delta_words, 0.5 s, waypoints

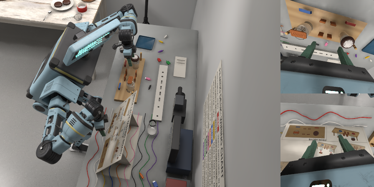R -173 1342 747, 13 99 0, -11 1 99, 72. L -25 1304 1233, 18 98 -4, 15 1 99, 72. Base. Camera 1492, 2 80 59, 100 -2 0

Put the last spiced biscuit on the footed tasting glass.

R right 0 L left 49 up 21 away 112 tipaway 2 tipleft 9 B500500500
